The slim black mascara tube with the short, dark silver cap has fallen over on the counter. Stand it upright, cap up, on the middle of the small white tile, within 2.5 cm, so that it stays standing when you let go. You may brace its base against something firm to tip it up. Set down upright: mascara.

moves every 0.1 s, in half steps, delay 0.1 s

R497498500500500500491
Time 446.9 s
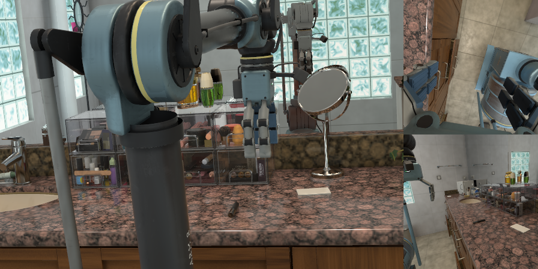C510 R527565573500600501479501402120

R495502514502496499500
R493508533502490499485
R488516557504480499500
R485520576506474498490
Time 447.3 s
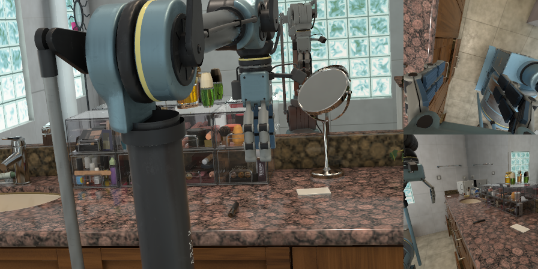C510 R526566579500600502486502401101

R482524592509468496500
R481528600509464496491
R480528603512462496500
R482530602511462494491
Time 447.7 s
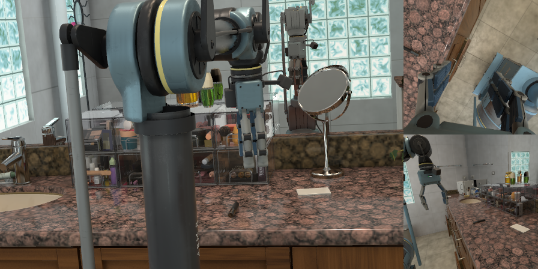C510 R523571596502600507507507401084

R481530597511462494500
R481530595510460493491
R482530589511460492500
R484530585511462492491
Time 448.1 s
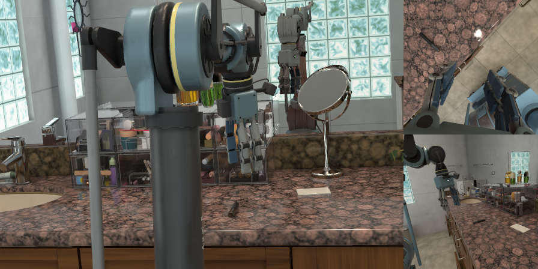C510 R520578616503599515535512407065

R484530582511462492500
R485530579510462490492
R486530574510462490500
R486532571509462488493
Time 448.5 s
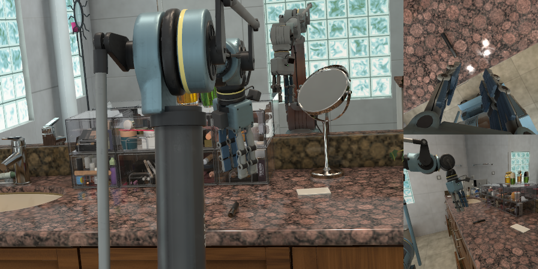C510 R517584632505597522560515421048

R485530566509462488500
R487530562510462487500
R489530558510462487500
R488532554509464486500
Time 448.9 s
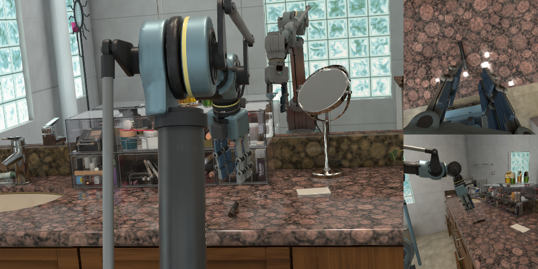C510 R515591646506595530580513441040

R489532551508464484500
R489530548508464484500
R491528542506466485500
R493524533508472487500
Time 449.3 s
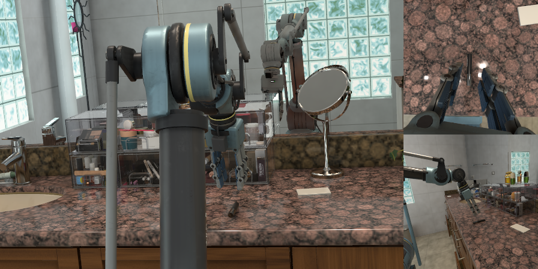C510 R513597656508593537593506464040

R494520525506478488500
R495514516504484492500
R496508511501490494500
hold
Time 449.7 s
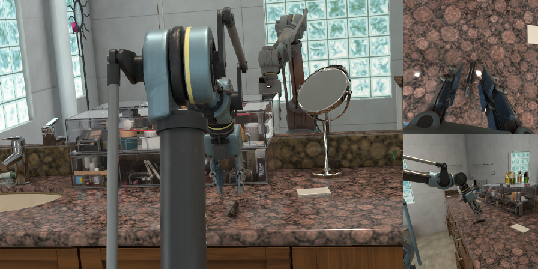C510 R512601661509591541598500479040

hold
hold
hold
hold
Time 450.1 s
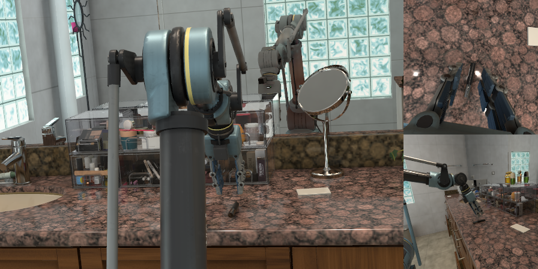C510 R512601661509591541598500480040

hold
hold
R496498501
hold
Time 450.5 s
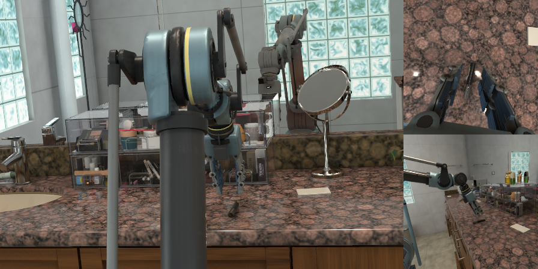C510 R512601661509591541598500479040

hold
hold
R502510499
R503520498
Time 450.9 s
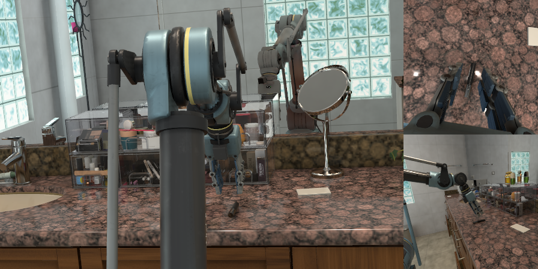C510 R512601661509591541598500479040

R503528498
R502530499501500502500
R503530500
R504530502
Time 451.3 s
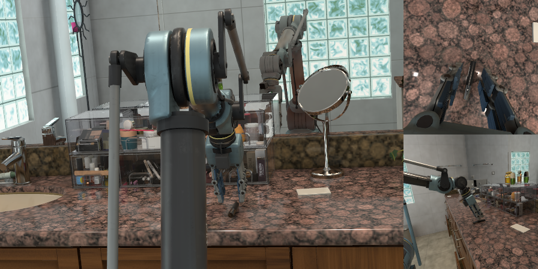C510 R513607660508591542598501479040

R501526502
R500520503
R498512501
R498508501
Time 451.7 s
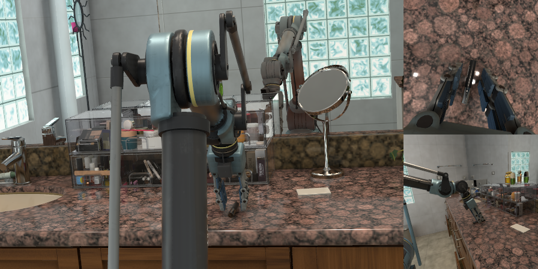C510 R514613661508591542598501479040

hold
hold
R498498501502500499470
hold
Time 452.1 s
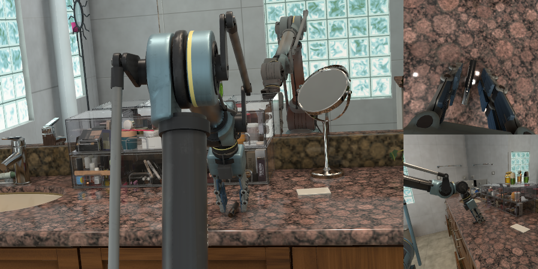C510 R514613661508591542598501479040

R497500500
hold
hold
hold
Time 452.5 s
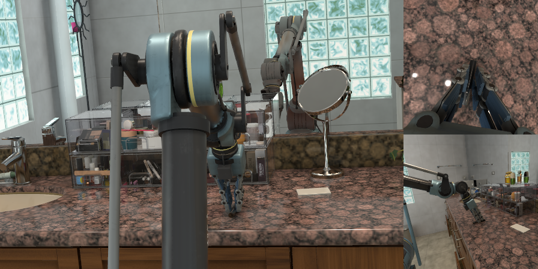C510 R514613661509590542598500479014

R497500500498500501496
R497500500498500501504
R498500501
hold
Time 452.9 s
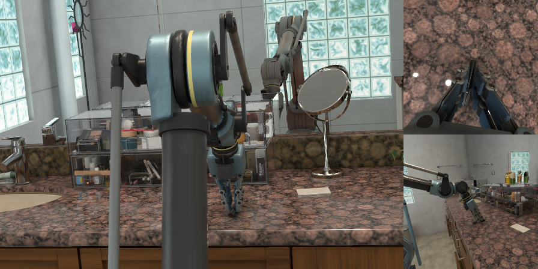C510 R513613661508590542598501479014

hold
hold
hold
R500486503499500498500
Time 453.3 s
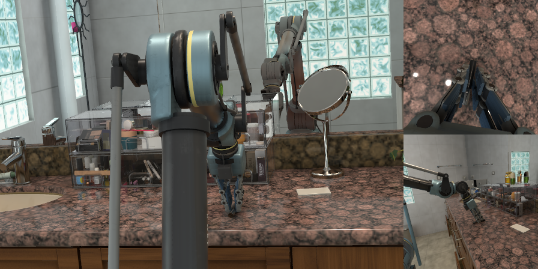C510 R513613661508590542598501480014

R501472504498498497500
R506460508494492492500
R512456513489484486500
R516460518484480482500
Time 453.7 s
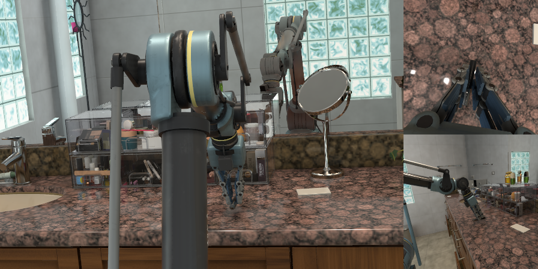C510 R515607662510591539599496483014

R517468519481476479500
R517476519480474477500
R517480519480474477500
R517484519479474476500
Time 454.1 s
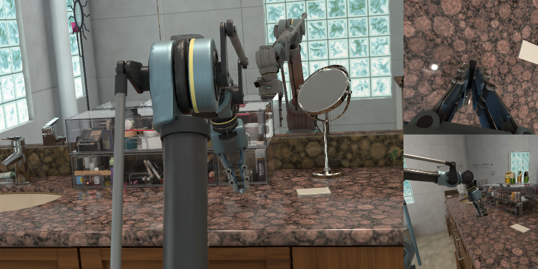C510 R519601666518594529598481502014

R520486520479474476500
R520488520480474477500
R522488519480474477500
R523490520479474476500
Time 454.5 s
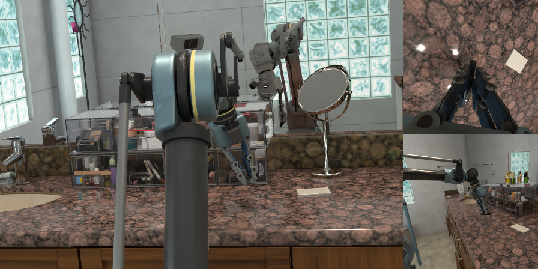C510 R524598670529594518590466527014

R524490522479474476500
R527492522480476477500
R529494521480476477500
R529496521479474476500
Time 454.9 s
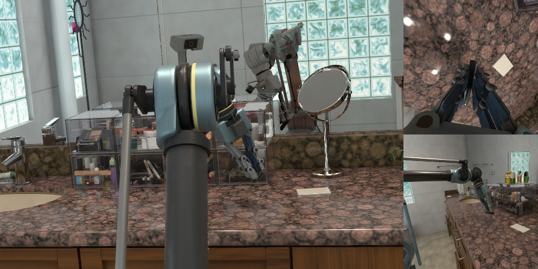C510 R529596674540591512579459545014

R529496521479474476500
R529496518480474477500
R530498520480474477500
R530502520480474477500
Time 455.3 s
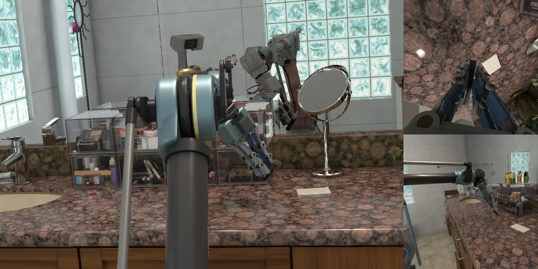C510 R535596678552585508562456565014

R530502520479474476500
R529502518479474476500
R529502518479474476500
R531504517480474477500
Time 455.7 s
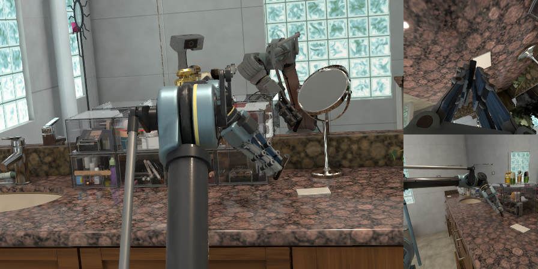C510 R542596682564576506541459581014

R531506517480474477500
R529508515480474477500
R529508515480474477500
R528508514480474477500
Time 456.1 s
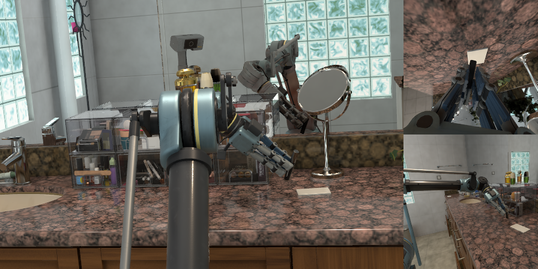C510 R549598685574566509519466592014

R528508514479474476500
R526510511479474476500
R526512511480474477500
R524512509480474477500
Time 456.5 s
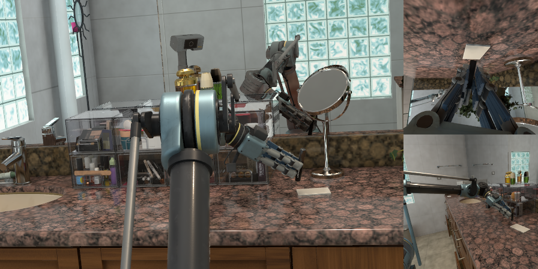C510 R556600688583554516494481598014

R524514509480474477500
R520514507481476479500
R520516507484480482500
R516518508489486488500
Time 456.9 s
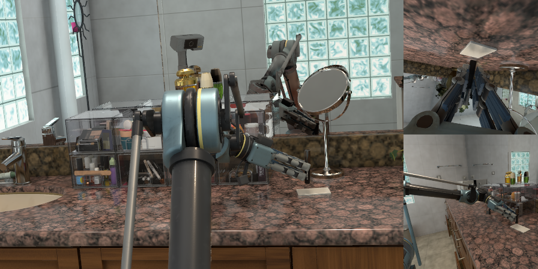C510 R560603689587544523477495597013

R514520509494492495500
R506512505
hold
hold
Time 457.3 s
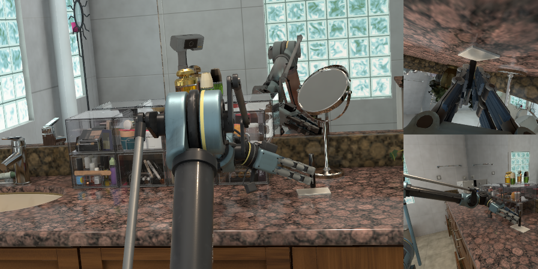C510 R563606690587542525472500596013

hold
R498506501
R498512501
R498512501
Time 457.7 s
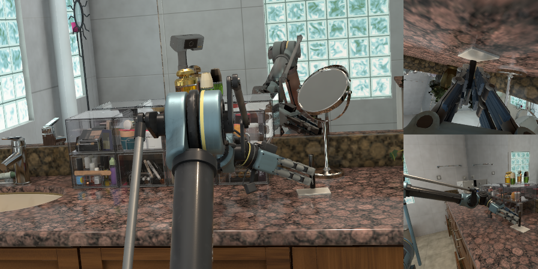C510 R563607690587542525472500596013

R497508500
R497506500
R498504501
R498504501
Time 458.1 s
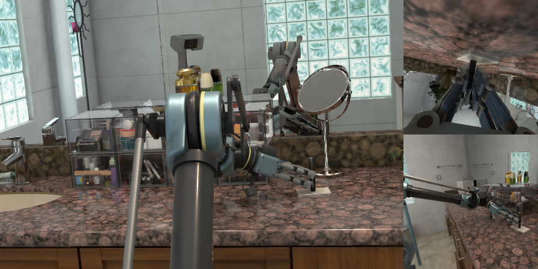C510 R563609690587542525472500596014

hold
hold
R498504501498500501532
hold
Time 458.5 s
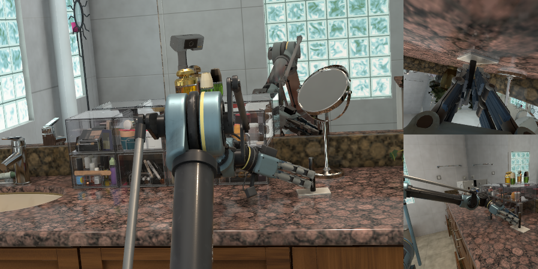C510 R563609690587542525472500596014

hold
hold
R492494496
R481488495
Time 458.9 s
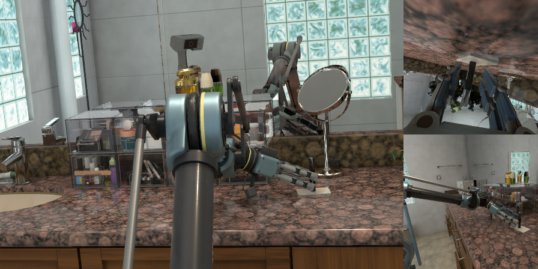C510 R563610690587542525472500596046

R463476491
R445466487
R435454481
R435446481
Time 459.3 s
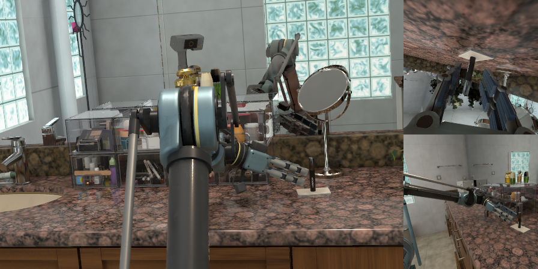C510 R555604688587542525472500596046

R446448486
R462458489
R479474496
R492488499
